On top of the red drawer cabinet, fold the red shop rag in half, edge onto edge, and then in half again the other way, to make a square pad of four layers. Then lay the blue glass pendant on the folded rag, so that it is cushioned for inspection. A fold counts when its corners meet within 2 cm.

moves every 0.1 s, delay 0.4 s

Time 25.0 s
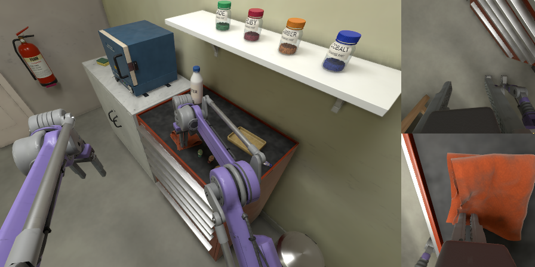C546 R480678398496600497590505543010e519601304 L409644337499600505599500512055e453558243

R494503498
R496503499
hold
R498501500
R498492500
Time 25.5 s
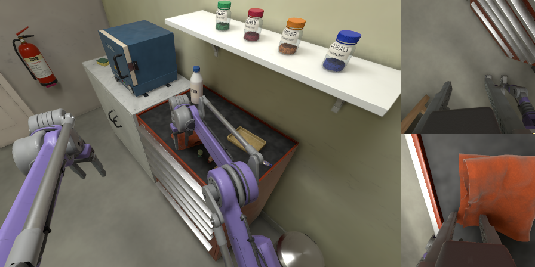C546 R477678397497600498590504543039e517601303 L409644337499600505599500512055e453558243

R500481500
R510475498
R523476495
R539480491500499500500
R551484488500498500500
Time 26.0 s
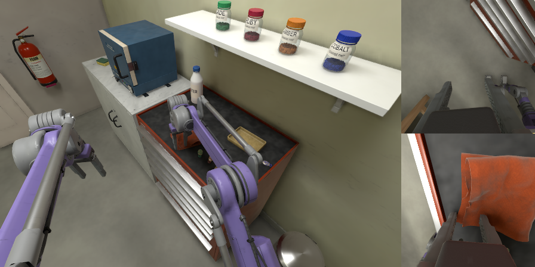C546 R476677396497600497590504543038e517601302 L409644336499600505599500512055e453558243

R556489487500497500500
R557494487500496500500
R558497487500494499500
R558499487500493499500
R558500487500492499500
